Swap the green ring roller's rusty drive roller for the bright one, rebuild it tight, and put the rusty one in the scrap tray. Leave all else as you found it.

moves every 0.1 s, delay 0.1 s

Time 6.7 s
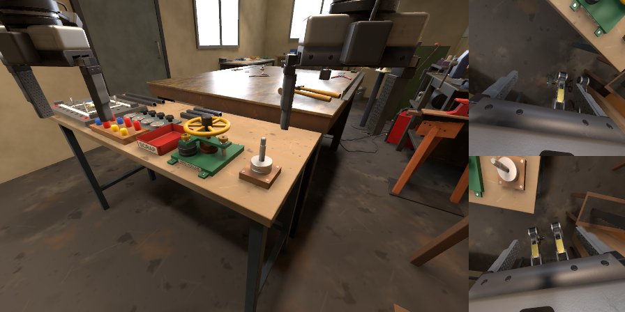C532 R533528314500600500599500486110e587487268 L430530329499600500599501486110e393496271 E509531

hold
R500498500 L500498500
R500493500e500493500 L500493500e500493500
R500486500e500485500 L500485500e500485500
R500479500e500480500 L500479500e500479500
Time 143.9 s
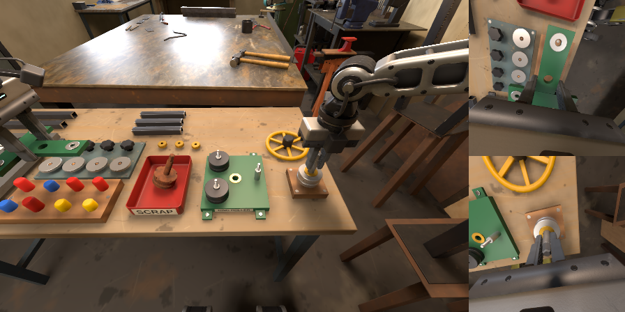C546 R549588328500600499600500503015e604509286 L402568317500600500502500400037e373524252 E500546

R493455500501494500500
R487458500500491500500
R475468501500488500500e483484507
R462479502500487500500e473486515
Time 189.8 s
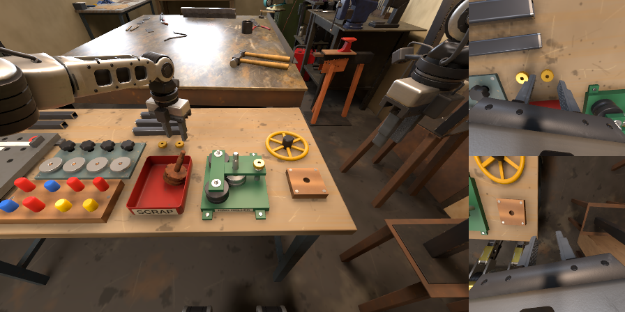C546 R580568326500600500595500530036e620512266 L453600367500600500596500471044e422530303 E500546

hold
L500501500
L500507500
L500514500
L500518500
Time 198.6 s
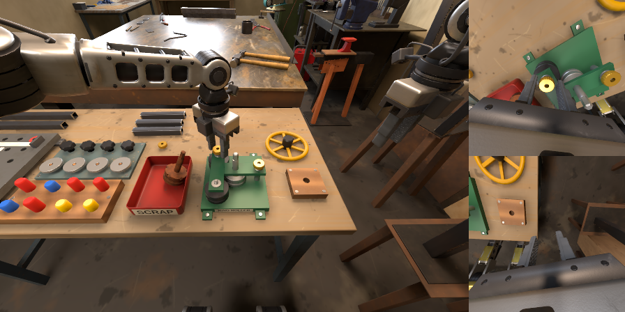C546 R580568326500600500595500530036e620512266 L489592342500600500587501451038e429521305 E500546

L499500500500439500500e501494499
L500500500500440500500
L501499500500440500500
L500500500500440500500e502493499
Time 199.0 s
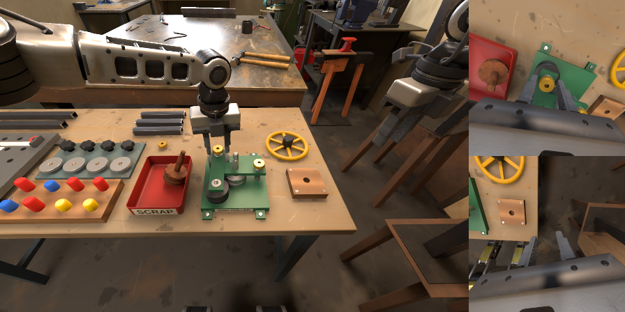C546 R580568327500600500595500530036e620512266 L489592342499600500592501538038e430519304 E500546

L500500500500440499500
L500500500500440500500e503492499
L500500500500448500478
L500500500500489500500
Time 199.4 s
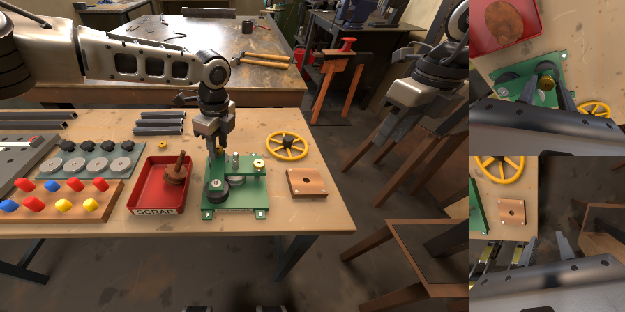C546 R580568327500600500595500530036e620512266 L489592342500600500529500596035e431516304 E500546

L501500501500534499500e497504500
L500500501500556499500
L500500501500561500500
L500500501501561500500e498506501
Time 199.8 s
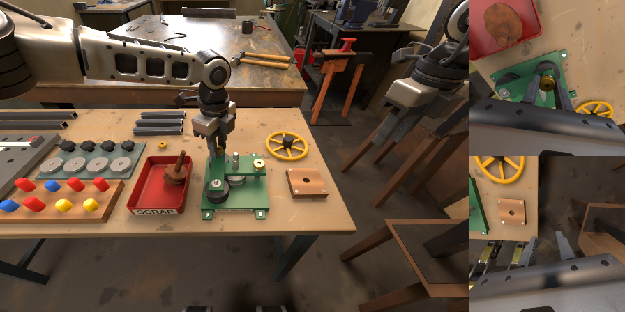C546 R580568327500600500595500530036e620512266 L488592342500600499569501572029e430519304 E500546

L500500501500560499500
L501500501500560500500e499504500
L501500501501561499500
L501500501500561499500
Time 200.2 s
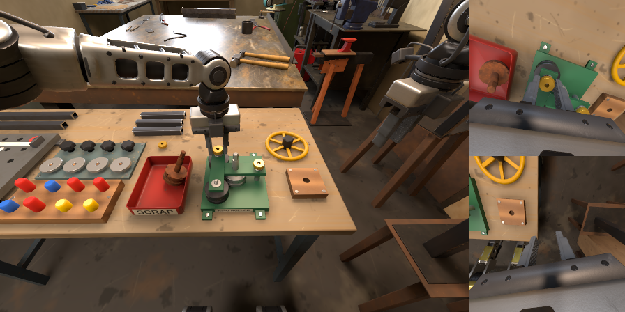C546 R580568326500600500595500530036e620512266 L489592342499600500600501491029e429521305 E500546

L501500501500560500500e498505500
L501500501500560499500
L501500501500561499500e498503500
L501500501500561499500
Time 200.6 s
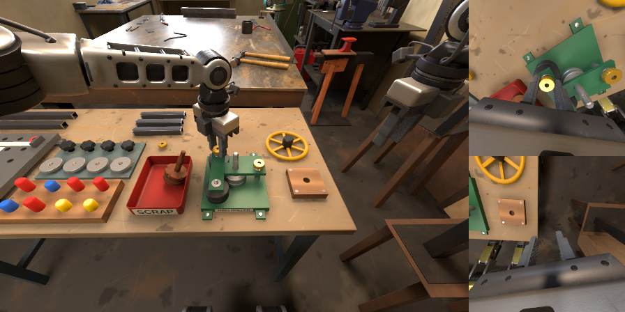C546 R580568327500600500595500530036e620512266 L488592342499600500555500416029e428523305 E500546

L501500501500560499500
L501500501500560499500e499503500
L501500501500561499500
L501500501500561499500
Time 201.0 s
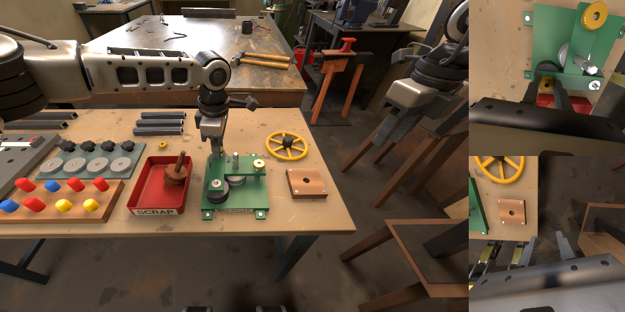C546 R580568326500600500595500530036e620512266 L488592342500600500469500405029e428525305 E500546

L501500500500560500500e499503500
L501500500500560500500
L501500500500561500500e500501500
L501500500500561500500
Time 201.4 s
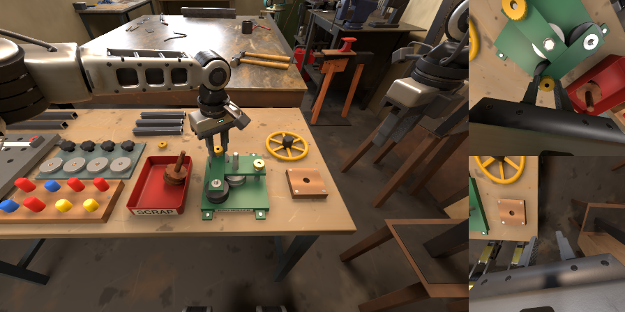C546 R580568327500600500595500530036e620512266 L489592342500600500406500465029e427526305 E500546

L501500500500561500500
L500500500500560500500e499504500
L500500500500552500510
L500500500500511500509e500500500
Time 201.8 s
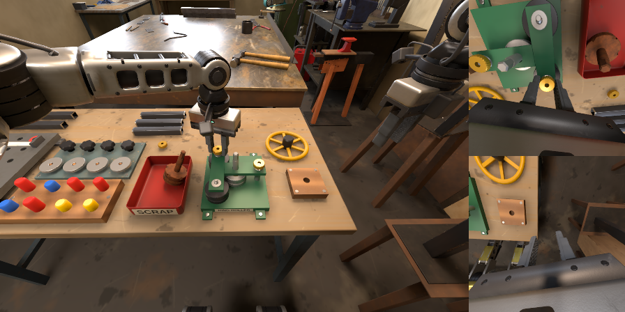C546 R580568327500600500595500530036e620512266 L489592342500600500414500550029e427528305 E500546

L500500500500466500500
L500500500500444500500e501496500
L500500500500440500500
L500500500500440500500e501496500
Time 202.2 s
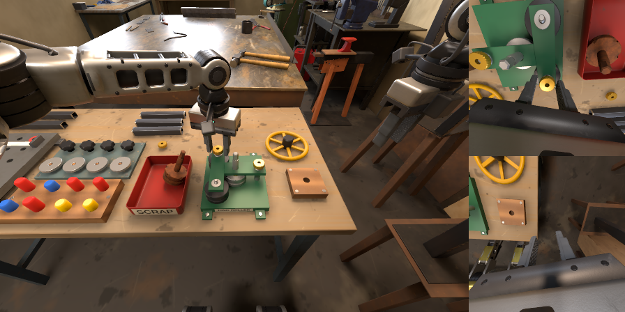C546 R580568327500600500595500530036e620512266 L489592342500600500400500506038e427527305 E500546

L500500500500440500500
L500500500500439500500e501496500
L500500500500439500500
L500500500500440500500e502494500
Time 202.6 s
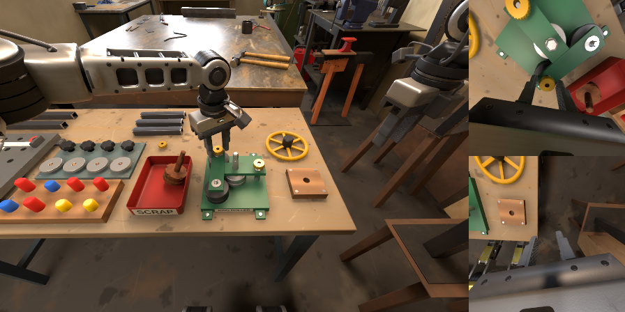C546 R580568327500600500595500530036e620512266 L489592342500600500434500425038e427526305 E500546

L500500500500440500500
L500500500500440500500
L500500500500440500500e501498500
L500500500500439500500
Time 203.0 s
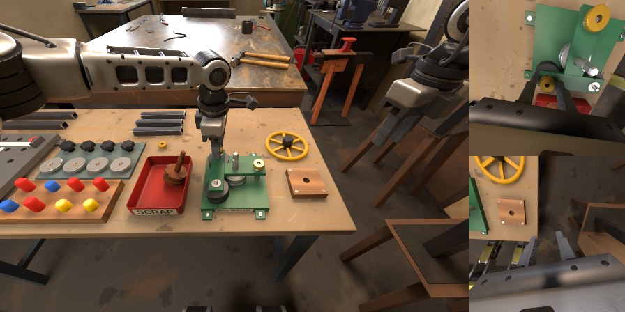C546 R580568327500600500595500530036e620512266 L489592342500600500516500401038e428524305 E500546

L501500500500439500500e501494499
L500500500500440500500
L500499500500440500500e501493499
L500500500500440500500
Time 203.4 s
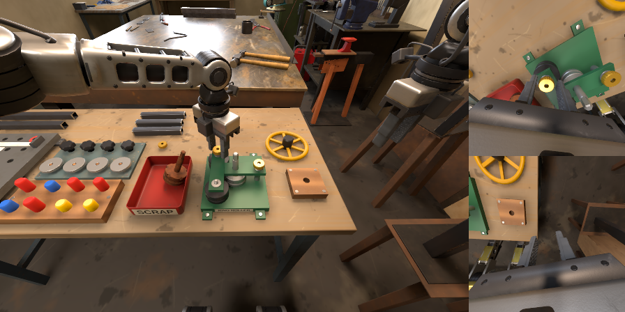C546 R580568326500600500595500530036e620512266 L489592342499600500587501451038e429522305 E500546

L500500500500440500500e501494499
L500500500500439500500
L500500500500439499500e501493499
L500500500500440500500
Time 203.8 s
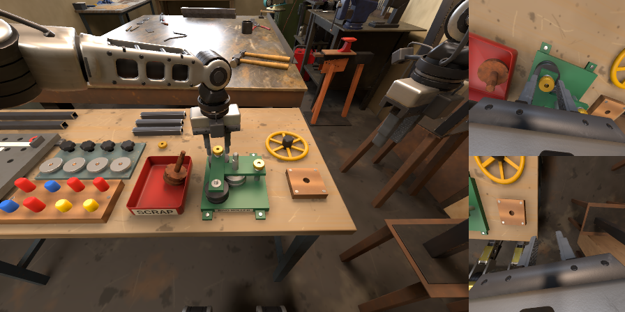C546 R580568327500600500595500530036e620512266 L489592342500600500592500538038e429519304 E500546

L500500500500440500500
L500500500500440500500e503492499
L500500500500444500500
L500500500500464500500
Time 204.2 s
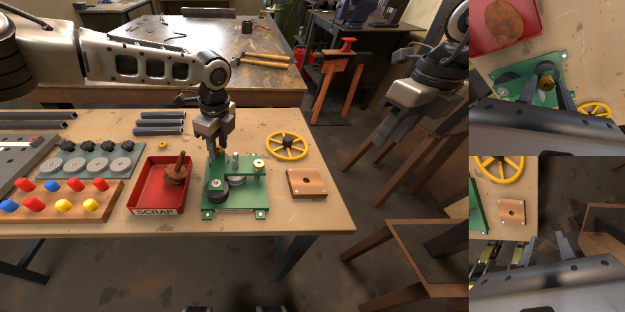C546 R580568327500600500595500530036e620512266 L489592342500600500529500596038e431516304 E500546

L500500500
hold
hold
L500500500500525500478
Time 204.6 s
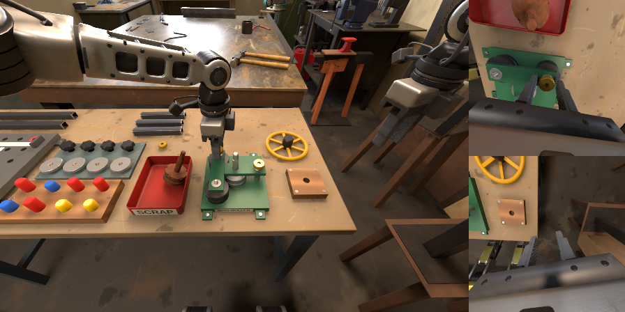C546 R580568327500600500595500530036e620512266 L489592342500600500508500600038e431516304 E500546

L500500500500550500500e498506501
L500500500500560500500
L500500501500560500500e498507501
L500500501500560500500
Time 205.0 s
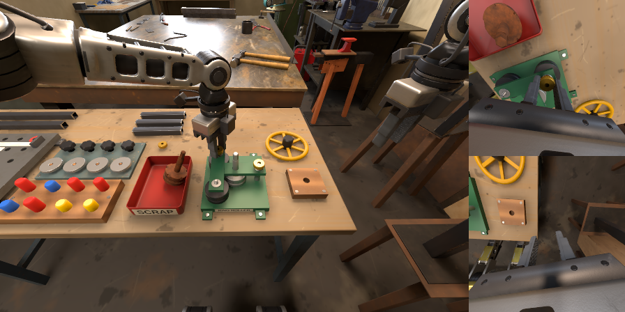C546 R580568327500600500595500530036e620512266 L489592342500600500570500572027e430519304 E500546

L500500501500560500500e498505500
L500500501500560500500
L500500501500561500500e498504500
L501500501500561500500
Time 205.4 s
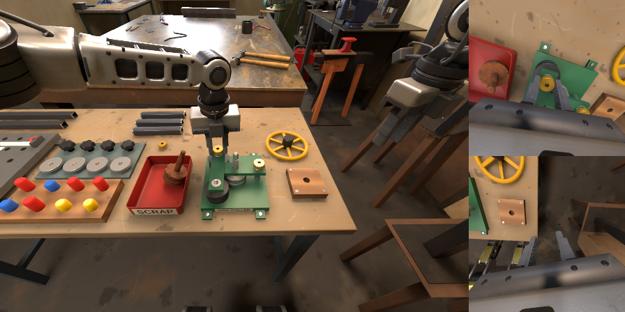C546 R580568326500600500595500530036e620512266 L488592342500600500600500491027e429521305 E500546

L501500501500560500500
L501500501500560499500e498504500
L501500501500561499500
L501500501500561500500
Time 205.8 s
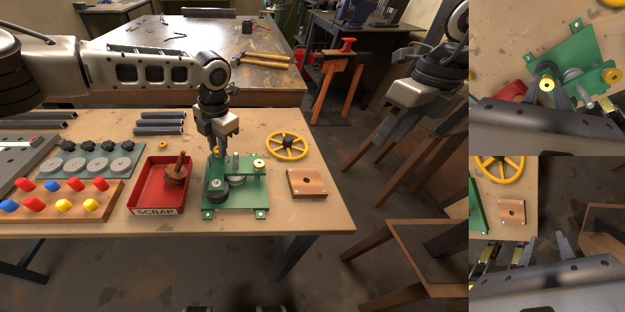C546 R580568327500600500595500530036e620512266 L488592342500600500555500416027e428523305 E500546

L501500501500560500500e499504500
L501500501500560499500
L501500501500561500500e500502500
L501500500500561500500
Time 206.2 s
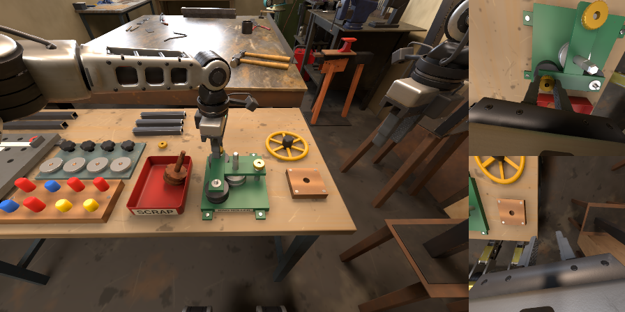C546 R580568327500600500595500530036e620512266 L488592342500600500469500405027e427525305 E500546

L501500500500560500500e500501500
L501500500500560500500
L501500500500561500500
L501500500500561500500e499504500
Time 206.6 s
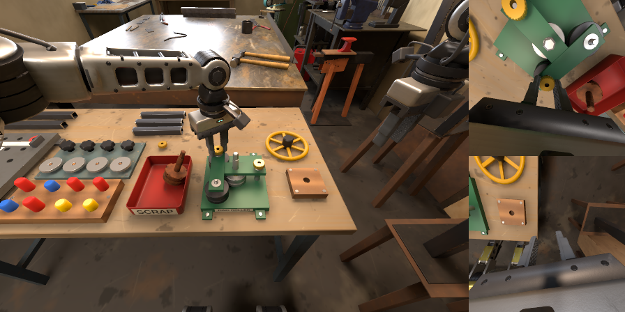C546 R580568327500600500595500530036e620512266 L489592342500600500406500465027e427527305 E500546

L501500500500560500500
L500500500500560500500e500500500
L500500500500552500511
L500500500500511500500
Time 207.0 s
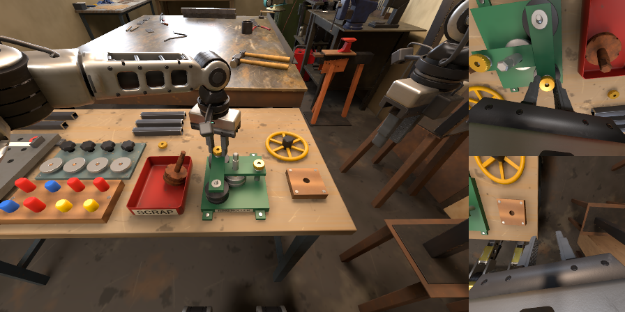C546 R580568327500600500595500530036e620512266 L489593342500600500414500550028e427528305 E500546

L500501500500466500500
L500501500500444500500e501497500
L500500500500440500500
L500499500500440500500
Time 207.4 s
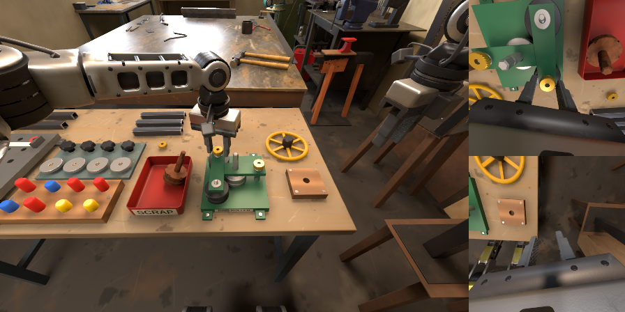C546 R580568326500600500595500530036e620512266 L489592342500600500400500506038e427527305 E500546

L500500500500439500500e501496500
L500500500500439500500
L500500500500440500500e501496500
L500500500499440500500
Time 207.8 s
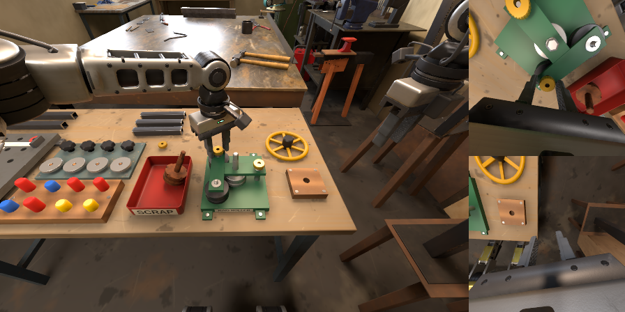C546 R580568327500600500595500530036e620512266 L489592342500600501433500425038e427526305 E500546

L500500500500440500500e502495500
L500500500500440500500
L500500500500440500500e502495500
L500500500500439500500
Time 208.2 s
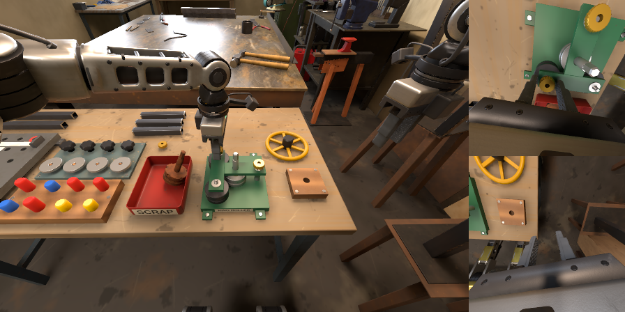C546 R580568326500600500595500530036e620512266 L489592342500600500516500401038e428524305 E500546

L500500500500439500500
L500500500500440500500e500495499
L500500500500440500500
L500499500500440500500e501493499
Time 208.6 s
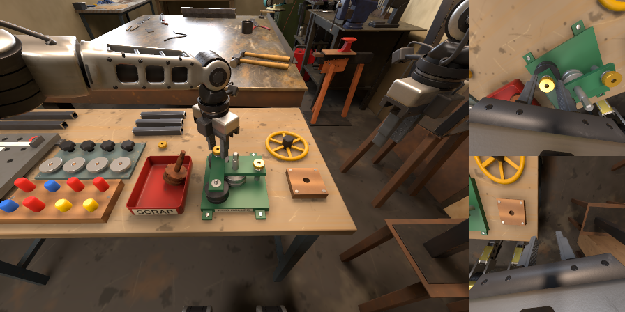C546 R580568327500600500595500530036e620512266 L489592342500600500587501451038e429522305 E500546

L500500500500440500500
L500500500500439500500e501494499
L500500500500439500500
L500499500500440499500e501493499
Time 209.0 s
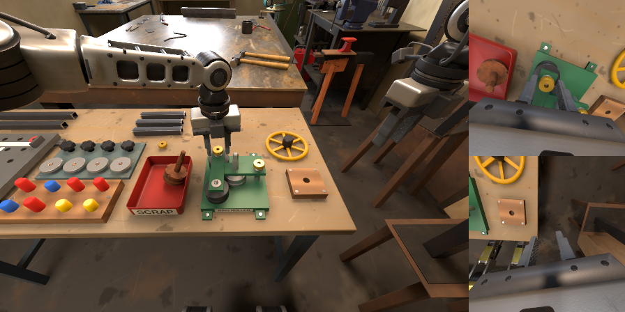C546 R580568327500600500595500530036e620512266 L489592342499600500592500539038e429520304 E500546

L500500500500440500500
L500500500500440500500e503493499
L500500500500448500478
L500500499500489500500
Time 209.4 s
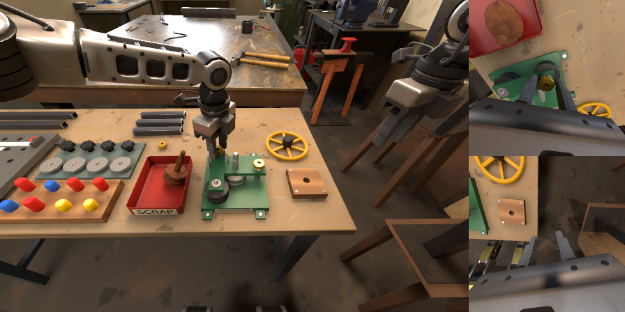C546 R580568326500600500595500530036e620512266 L489592342500600500529500596035e430517304 E500546

L500500501500534500500e500503501
L500500501500556500500
L500500501500560499500
L500500501500561499500e498506501
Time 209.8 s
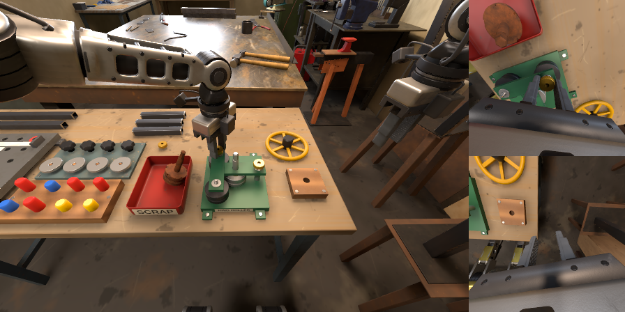C546 R580568327500600500595500530036e620512266 L488592342500600500569500572028e429520305 E500546

L500500501500561500500
L500500501501560500500
L500500501500560500500e498505500
L501500501500561500500
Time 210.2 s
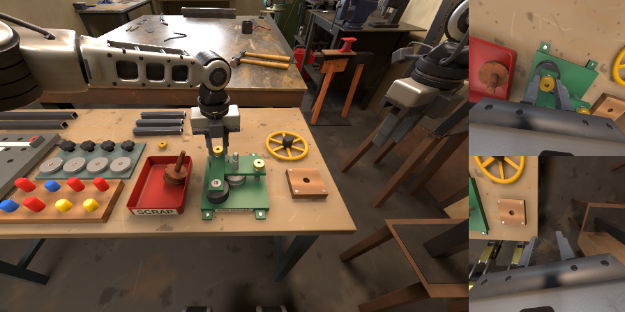C546 R580568327500600500595500530036e620512266 L488592342499600500600500491028e429522305 E500546

L501500501500561499500e498504500
L501500501500560499500
L501500501500560499500e499502500
L501500501500560499500
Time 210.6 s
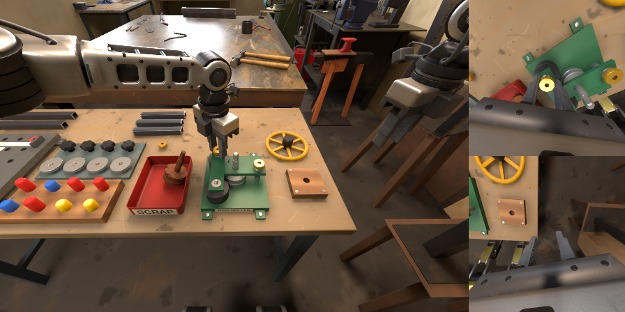C546 R580568327500600500595500530036e620512266 L488593342499600500555500416028e428523305 E500546

L501500501500561499500
L501500501500561499500e498505500
L501500501500560499500
L501500501500560500500e500502500
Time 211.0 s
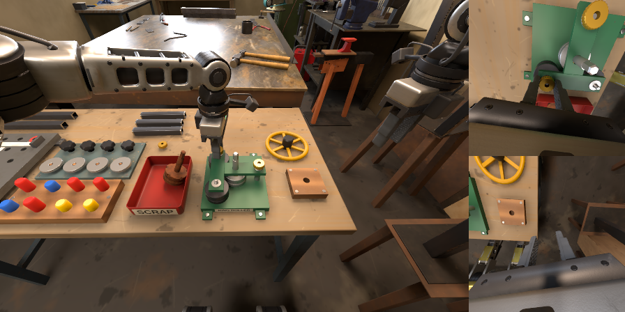C546 R580568327500600500595500530036e620512266 L488592342500600500469500405028e428525305 E500546

L501500501500561500500
L501500500500561500500
L501500500500560500500e499503500
L501500500500560500500
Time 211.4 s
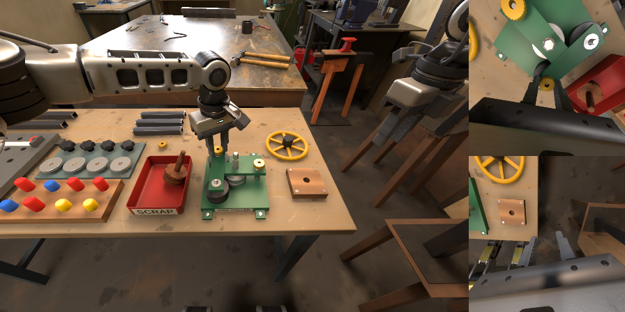C546 R580568327500600500595500530036e620512266 L489592342500600500406500465028e427527305 E500546

L501500500500561500500e500501500
L500500500500561500500
L500500500500556500500
L500500500500535500500
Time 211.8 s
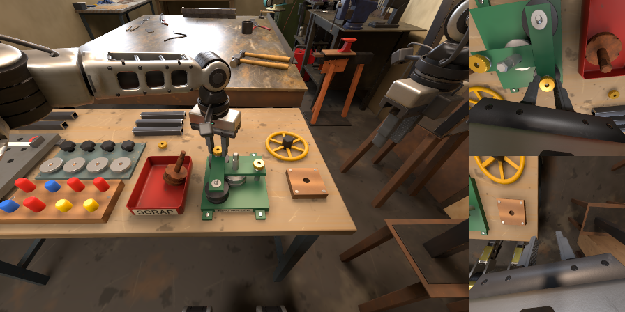C546 R580568326500600500595500530036e620512266 L489593342500600500414500551028e427528305 E500546

L500500500500513500500
hold
hold
L500500500500476500510e501495500
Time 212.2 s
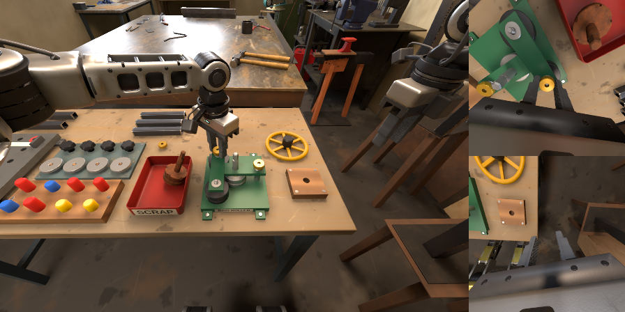C546 R580568327500600500595500530036e620512266 L489593342500600500427500568028e427529305 E500546

L500500500500452500500
L500500500500443500500
L500500500499443500500e501498500
L500500500500442500500
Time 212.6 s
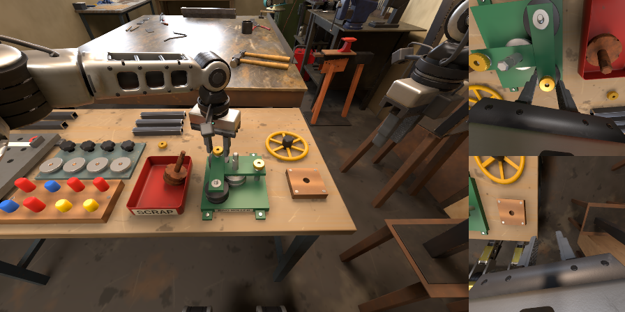C546 R580568327500600500595500530036e620512266 L489593342500600500400500509038e427527305 E500546

L501500500500442500500e501497500
L500500500500442500500
L500500501500442500500e502494500
L500500500500443500500
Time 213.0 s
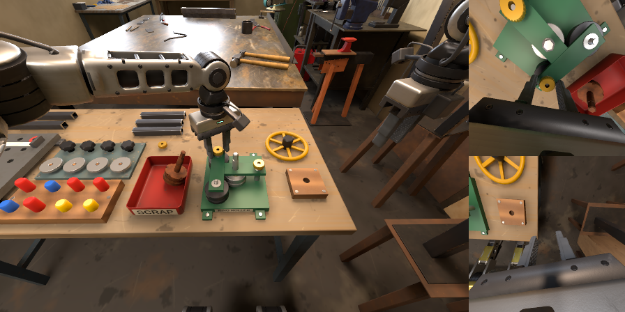C546 R580568327500600500595500530036e620512266 L489593342500600500429500430038e428526305 E500546

L500500500500443500500
L500500500500442500500e501497500
L500500500500442500500
L500500500500442500500
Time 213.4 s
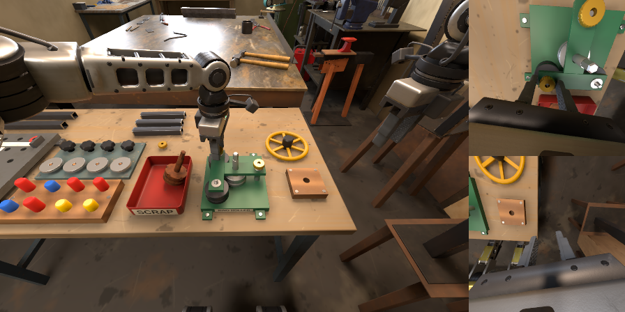C546 R580568327500600500595500530036e620512266 L489593342500600500506500400038e428525305 E500546

L500500500500442500500e502495500
L500500500500442500500
L500500500500442500500e503494500
L500500500499443500500
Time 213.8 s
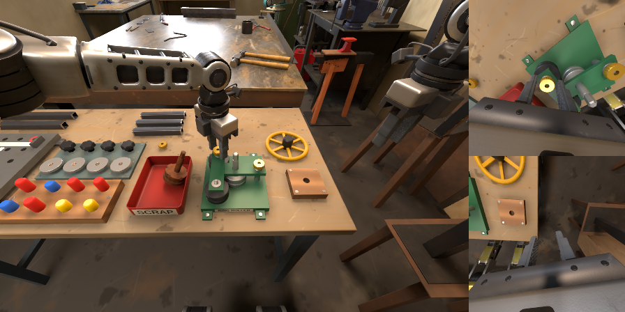C546 R580568327500600500595500530036e620512266 L489593342500600500580501440038e429523305 E500546

L500499500500443500500
L500500500500442500500e501494499
L500500500500442500500
L500500500500442500500
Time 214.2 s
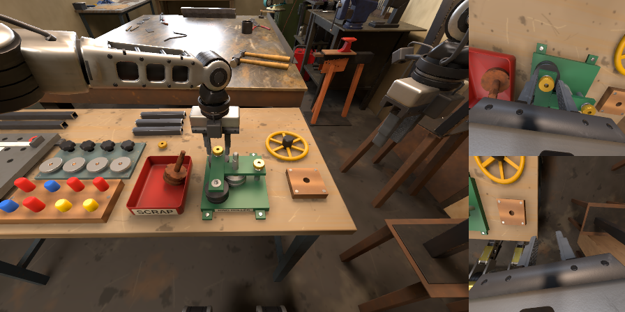C546 R580568326500600500595500530036e620512266 L489593342499600500598501521038e429520305 E500546

L500500500500442500500e501494499
L500500500500442500500
L500500500500442500500
L500500500500443500500e502493499
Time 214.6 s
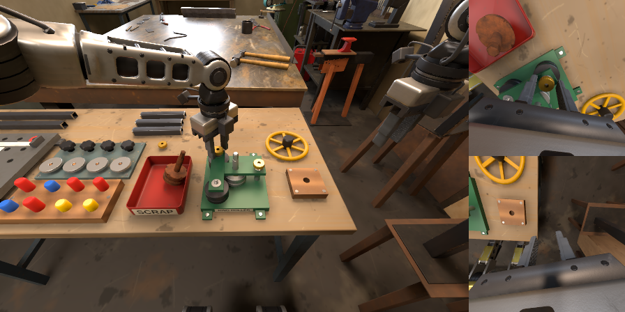C546 R580568327500600500595500530036e620512266 L489592342500600500548500588038e430519304 E500546

L500500500500450500477
L501500499500488500500
L500500500500529500500e499502500
L499500500500549500500
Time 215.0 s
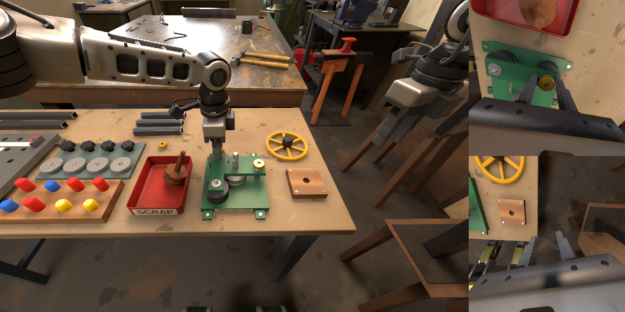C546 R580568327500600500595500530036e620512266 L489593342500600500510500600038e430517304 E500546

L499500500500552500500
L500501500500552500500e499505501
L500500500500552500500
L500500501500552500500
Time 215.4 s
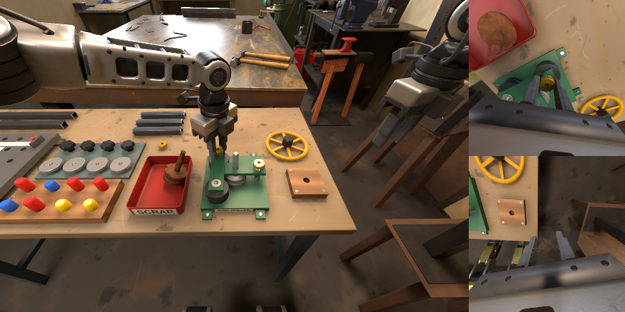C546 R580568327500600500595500530036e620512266 L489593342500600500576501565028e429520305 E500546

L500500501500553499500e499505501
L500500501500553499500
L501500501500552500500
L501500501501552500500e498504500
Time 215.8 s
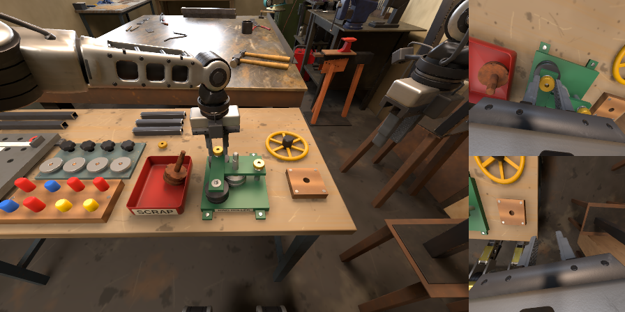C546 R580568327500600500595500530036e620512266 L488593342500600500600500492028e429522305 E500546

L501500501500553499500
L501500501500553499500e499502500
L501500501500552499500
L501500501500552499500
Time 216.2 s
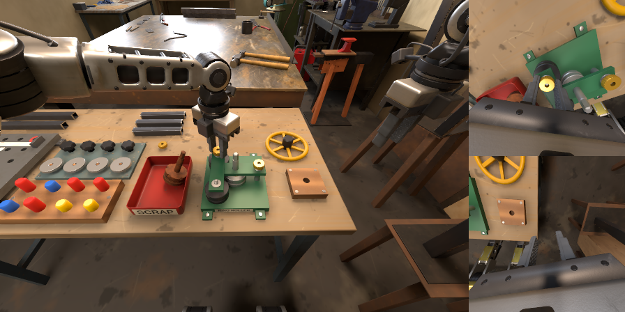C546 R580568327500600500595500530036e620512266 L489593342499600500565500424028e428524305 E500546

L501500501500553499500
L501500501500553499500e499503500
L501500501500553499500
L501500501500553499500
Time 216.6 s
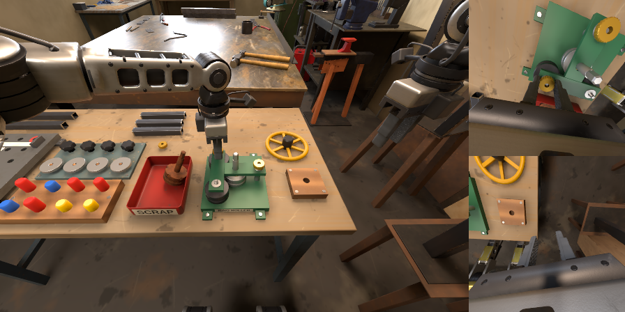C546 R580568327500600500595500530036e620512266 L488593342500600500493500400028e428526305 E500546

L501500501500551499500e500500500
L501500501500546500500
L501500501500541500500
L501500501500538500500
